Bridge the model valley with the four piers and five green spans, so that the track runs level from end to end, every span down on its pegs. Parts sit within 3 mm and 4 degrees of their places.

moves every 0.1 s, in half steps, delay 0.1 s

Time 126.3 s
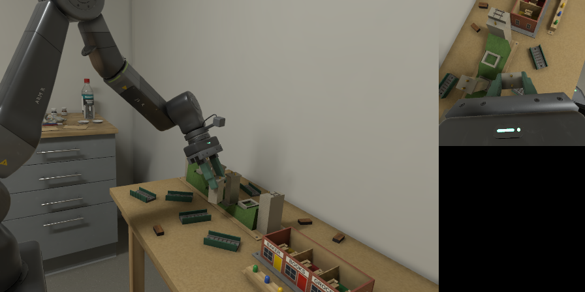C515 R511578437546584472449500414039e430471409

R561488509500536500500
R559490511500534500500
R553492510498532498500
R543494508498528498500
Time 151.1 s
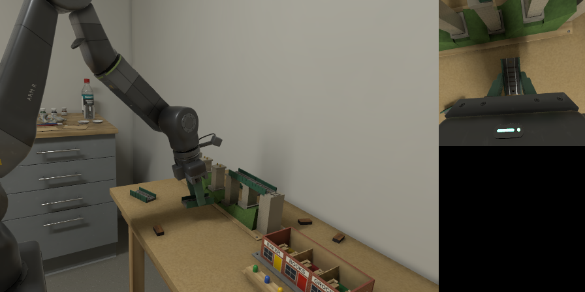C515 R496590438523596514552500414037e427467400

R514464526502464500500
R514466526502464500500
R513468524500464500500
R513468524500464500500
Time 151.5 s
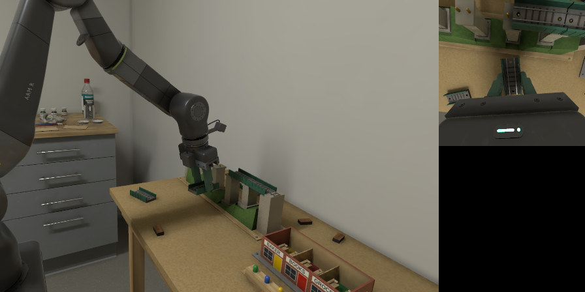C515 R499582444518596520573500432037e427466398

R513468524500464500500
R513468524500464500500
R513468524500464500500
R513468524500464500500
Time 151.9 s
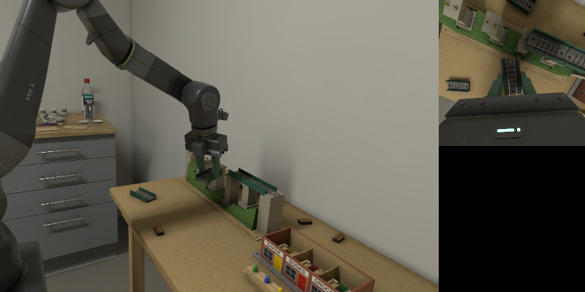C515 R502576450512596524589500455037e428466398

R511468524500464500500
R511468524500464500500
R513468522500464500500
R513470522502464500500
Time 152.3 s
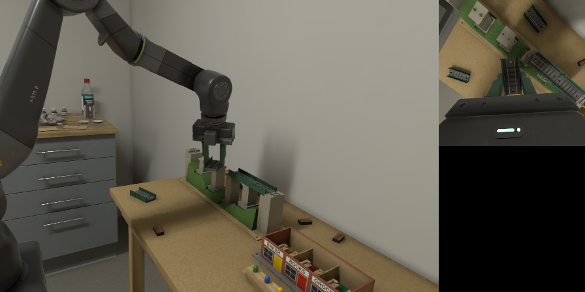C515 R505569456505597526598500481037e431468400

R511468522502464500500
R511466522500464500500
R513468522500464500500
R513470522500464500500
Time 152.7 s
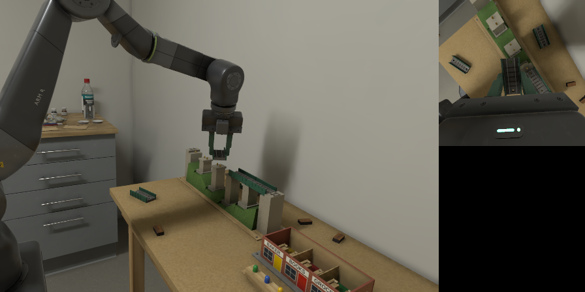C515 R508562461497596526600500509037e434470402

R511470522500464500500
R511476524500464500500
R511484522502466500500
R511500520502468500500
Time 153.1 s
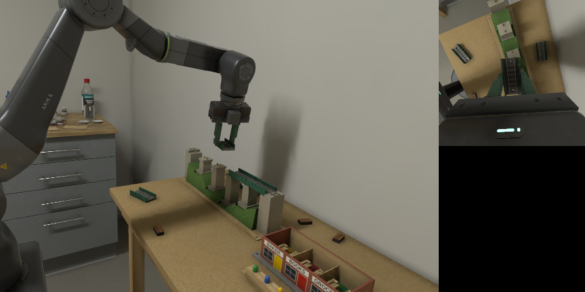C515 R511556466490596524593501536037e439473406

R510516516500472500500
R506538513500480500500
R505554507500486498500
R502552502
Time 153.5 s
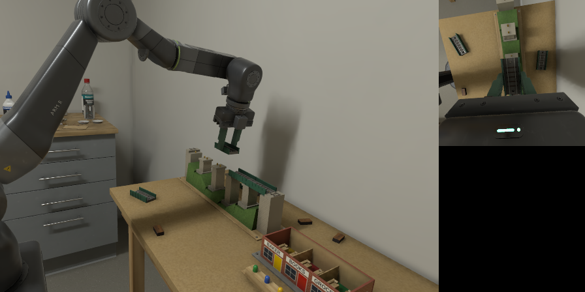C515 R513562470485596522585501553037e444479411

R498540500
R498522498500500500500
R498508498
hold
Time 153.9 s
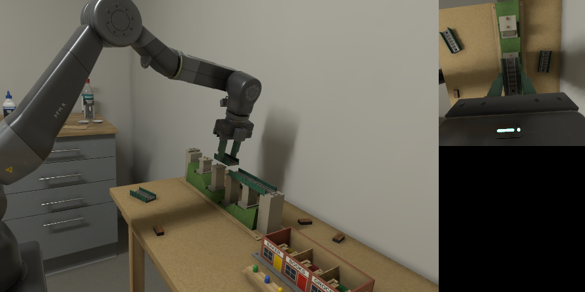C515 R514570470485596522584500555037e446481413

hold
hold
R500508500
R500518500502500500500
R500520498
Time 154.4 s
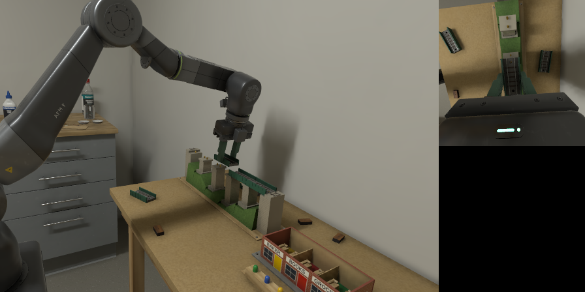C515 R514571470485596522584500555037e447481413

R501518496
R499518496
R498518498
R498512500
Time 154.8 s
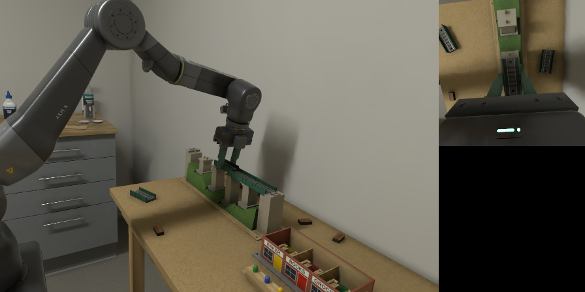C515 R514576470485596523584500555037e448482414

hold
hold
R498502500500500502532
hold
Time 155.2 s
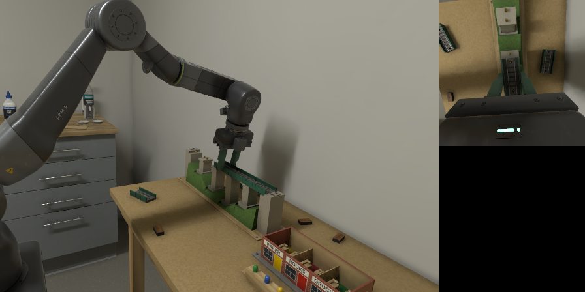C515 R514577470485596523584500555037e448483414

hold
R496500499
R498488500500500500500
R500474498
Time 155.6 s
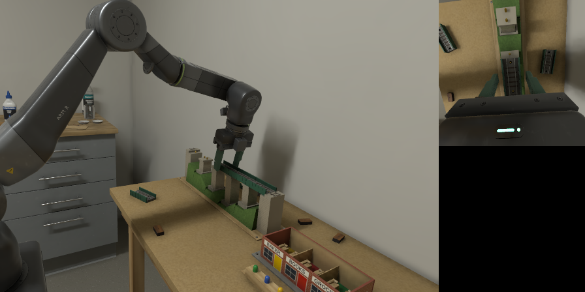C515 R514577470485596523584500555068e448483414

R508468501506502503500
R521468505511504508500
R539472512517506511500
R552478518524508514500
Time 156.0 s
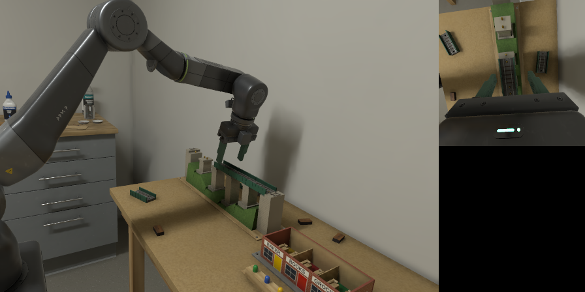C515 R517570471482594528585500553069e449483413

R560486519528510516500
R560492519530510517500
R555508522530510515500
R551530524527510512500
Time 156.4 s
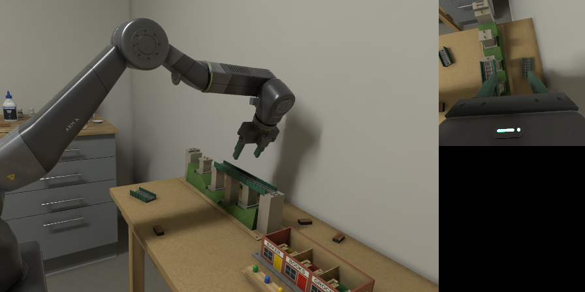C515 R531568475474583549588500547069e461491411

R539558526523508511500
R524578526517506509500
R511582522510504503500
R501574518506502501500
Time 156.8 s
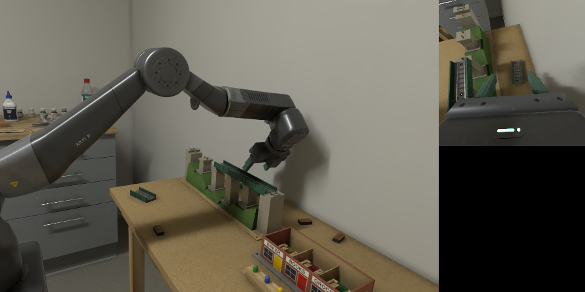C515 R538582481471573561591501542069e472504412

R494556513
R495538509
R495518505
R496506501
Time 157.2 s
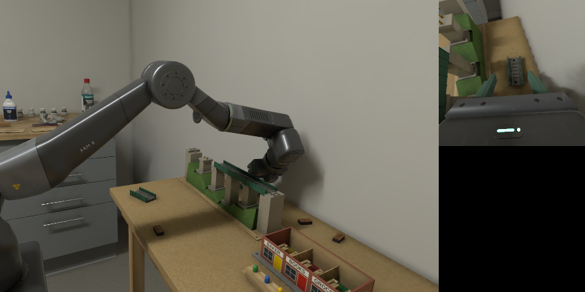C515 R538593484471572563591500542069e476511415

hold
R498498500
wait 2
R495506505
R492516513
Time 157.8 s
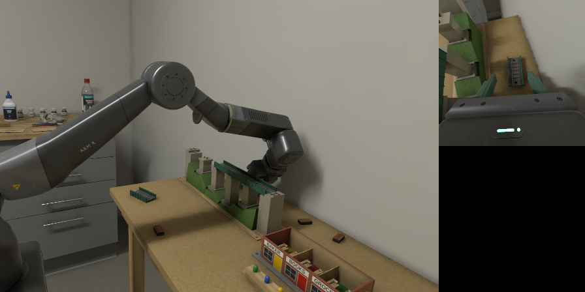C515 R538594484471572563591500542069e476511415

R489526523
R486532526
R487526522
R492514513500500500460
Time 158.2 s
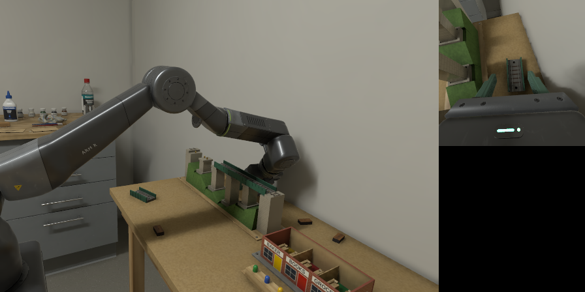C515 R536599489471572563591500542069e476514418

R495506505500500500460
R497504504500500500460
hold
R498498500500500500460
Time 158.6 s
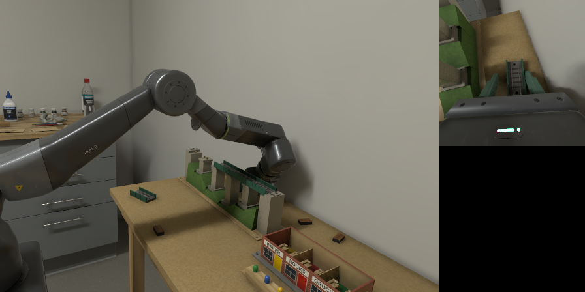C515 R535602491471572563591500542058e476516420

R498498498500500500490
R498498498500500500490
R498498500500500500490
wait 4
R498484498
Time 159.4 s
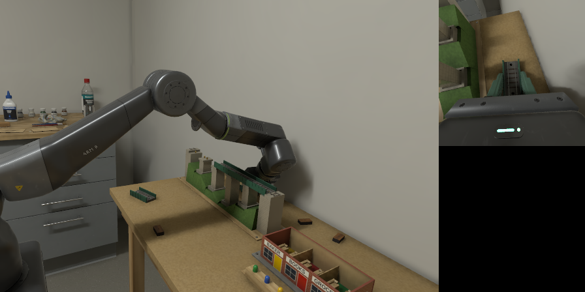C515 R535602491471572563591501542037e476516420

R496466497
R492438499
R482418499500498500500
R466406497500494500500
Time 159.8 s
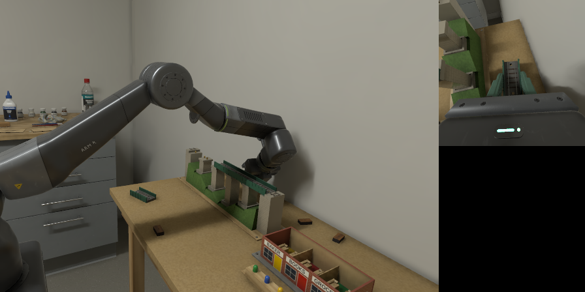C515 R534592491471572563591500542037e474512419

R448408494500492500500
R432418492500492500500
R422426492500490500500
R416438492500488500500
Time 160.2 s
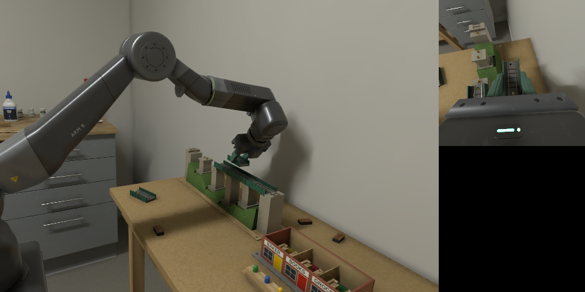C515 R522574490467572561588500547037e464497415

R414450491500488500500
R426470493500490500500
R442492495500492502500
R466514497
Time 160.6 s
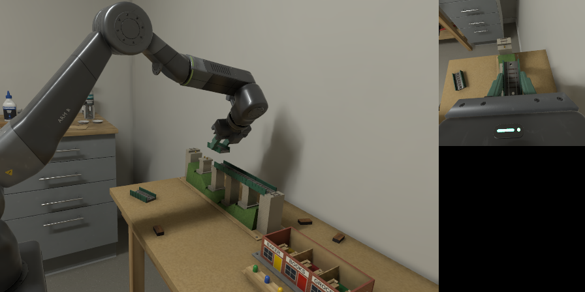C515 R505565488463572558584500554037e452485412

R484526498500498500500
R494520497
R498508498
R498500498
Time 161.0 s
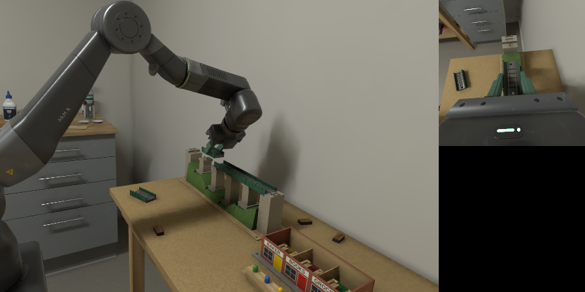C515 R502569488462572558584500555037e451484412

hold
hold
R498508498
R498518498
R499520496
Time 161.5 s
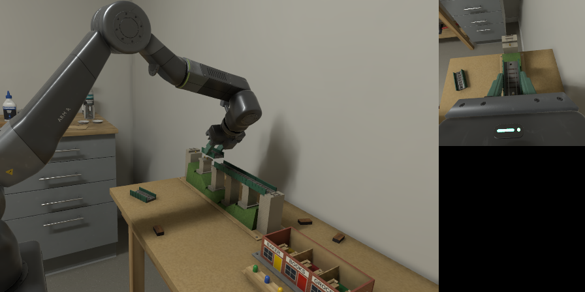C515 R502570488462572558583500555037e451484413

R501520496
R501520496
R498518498
R498510500
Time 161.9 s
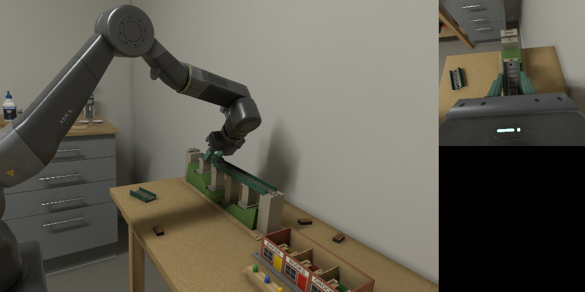C515 R502574488462572558584500555037e453486413

hold
hold
R498502500500500500521
hold
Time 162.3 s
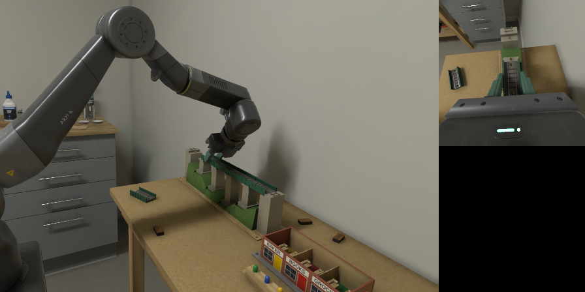C515 R502576487462572558584500555037e453486414

R498500500
R498496500
R498482498
R496470497
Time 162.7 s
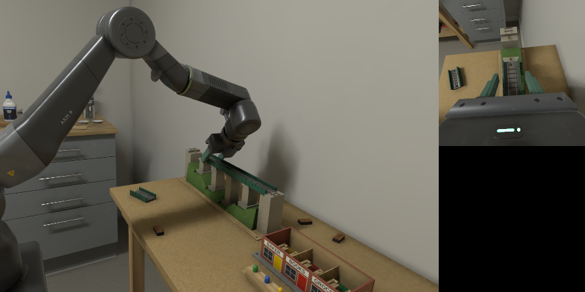C515 R502576488461572558584501555058e453486414

R487462490500496500500
R470462481498494500500
R446476466498488498500
R423496450496482497500
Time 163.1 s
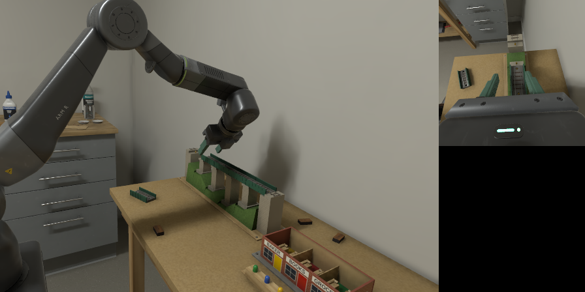C515 R498568485460573556582500558058e450482411

R412512442496482497500
R410522442497480495500
R412530442497480495500
R413536445496480497500
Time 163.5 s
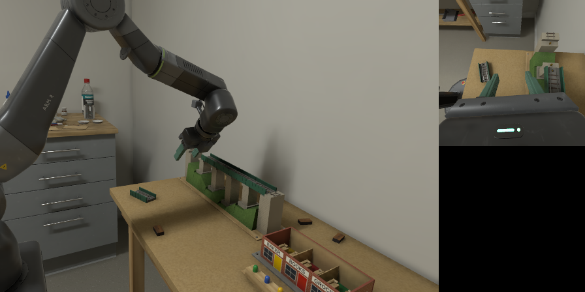C515 R478572473455575548572499569058e440474406

R414544451496482497500
R419552458496484497500
R432560470496488497500
R446562484498492498500
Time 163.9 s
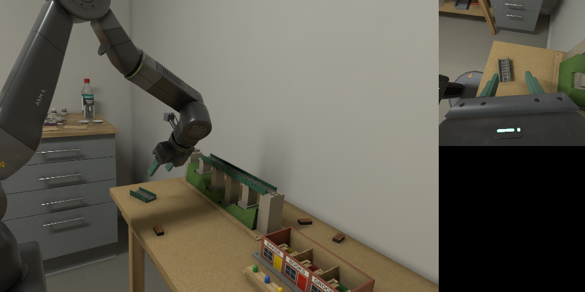C515 R460583463451577540563500577058e434470404

R464554495498494498500
R480540501
R491520503
R496506501
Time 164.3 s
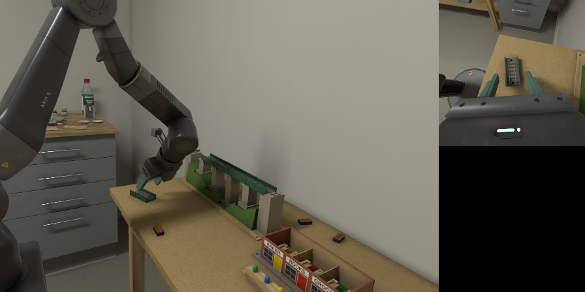C515 R454593462450578538560500580058e435473408

hold
hold
hold
R493508503
R489516506
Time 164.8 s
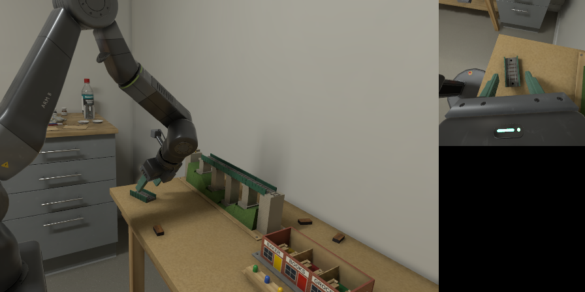C515 R453594462450578538561500580058e435473409

R482526511
R480532513500502500500
R482526510
R489514506500500500460
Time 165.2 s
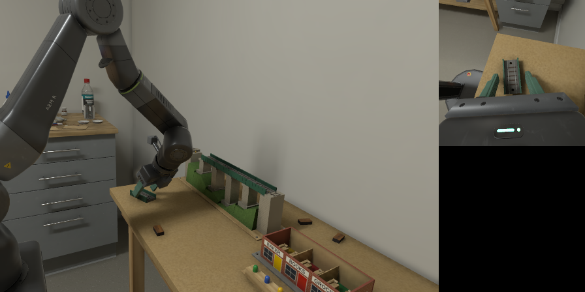C515 R450600465450578538561500579058e436475413

R494506501500500500460
R496504499500500500460
R498502500502500500460
R498500500502500500490
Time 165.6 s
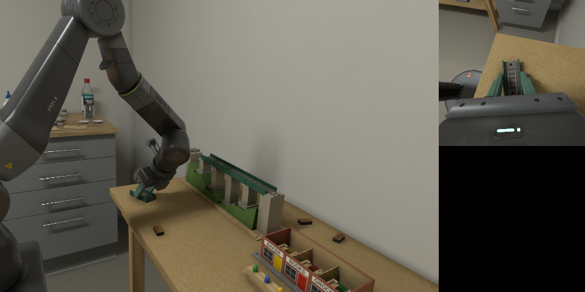C515 R449602466450578538561500579037e436476415

R500500500500500500490
R498502500500500500490
hold
hold
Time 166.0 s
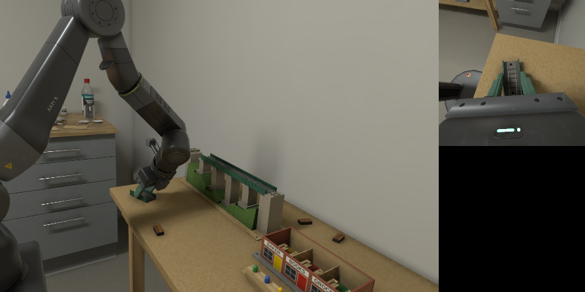C515 R449602466450578538561500579037e436477415

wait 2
R498488498
R500476500
R509464507500502500500
R520454517500504500500
R535446534500508500500
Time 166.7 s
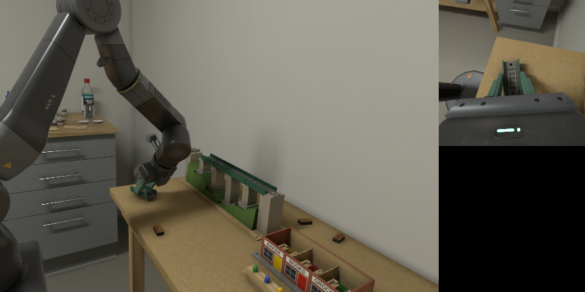C515 R449597467450578538561500579037e435475413

R550442548500512500500
R559440555500514500500
R560442557502514500500
R560444559502514500500
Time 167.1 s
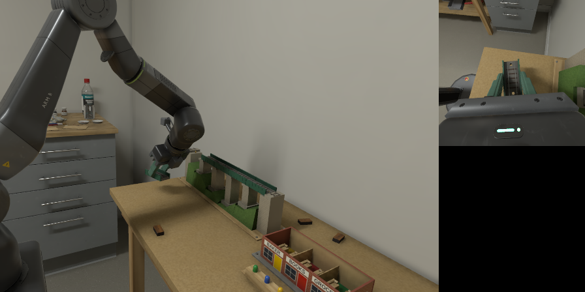C515 R460585477454578542568501574037e434473411

R562444560500516500500
R562446560500516500500
R562448560502516498500
R562452560502514498500
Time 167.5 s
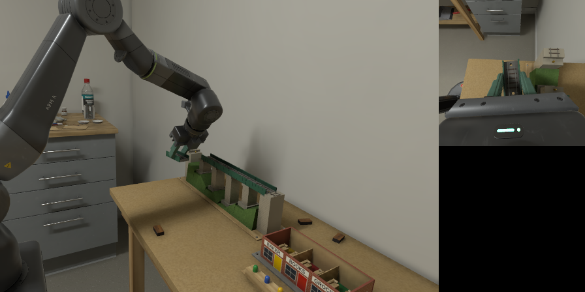C515 R474573490458578547575501566037e436476414

R559460555500514500500
R550478548500512500500
R539496538502510500500
R521514521502506500500
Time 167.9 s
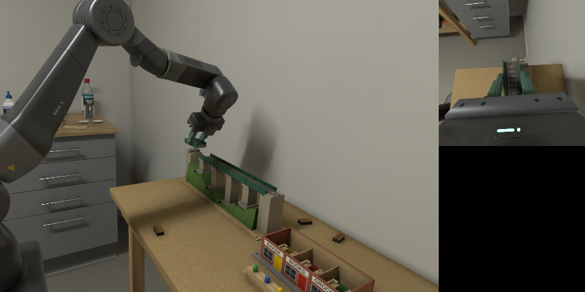C515 R487565503464578551582501558037e441481419

R507522505
R500516500
R500506498
hold
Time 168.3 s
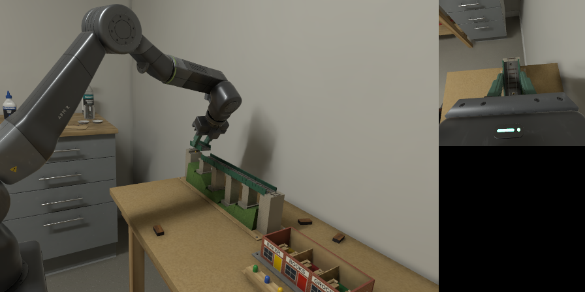C515 R490569506465578552583501555037e443484421

hold
hold
R498508498500502500500
R500516498
R501520496
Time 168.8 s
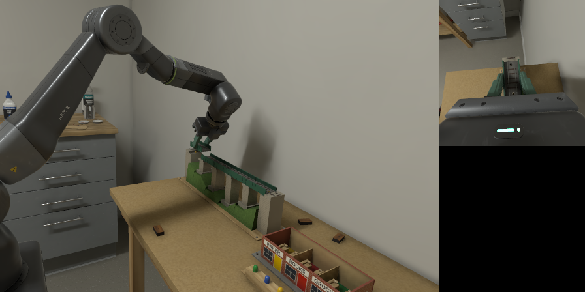C515 R490570506465578552584500555037e444484421

R501520494
R501520496
R498518498
R498512500
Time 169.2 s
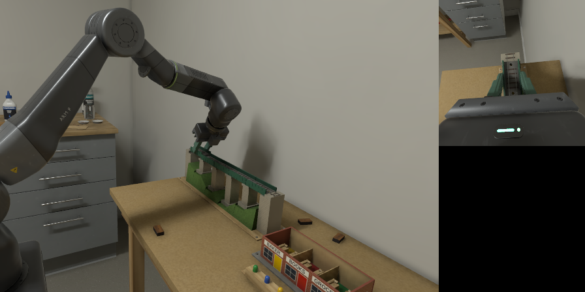C515 R490575505465578553584501555037e445486422

R498504500498500500500
hold
hold
R498502500498500500531
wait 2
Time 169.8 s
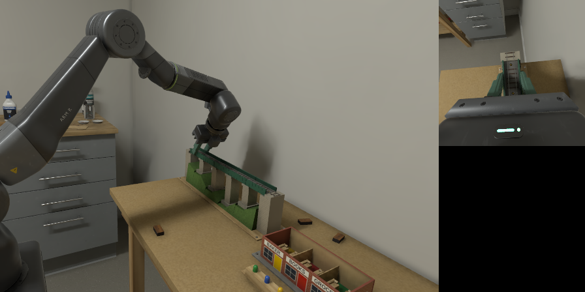C515 R490575505465578552584501555037e445486423

R498498500
R498486500
R499468496
R494450489
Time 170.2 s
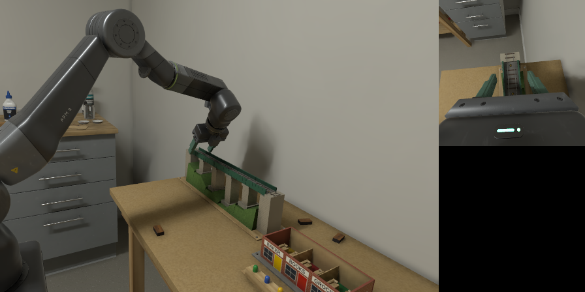C515 R490574505465578552584501555068e445486423

R485438480
R468440457
R453448436
R444458425
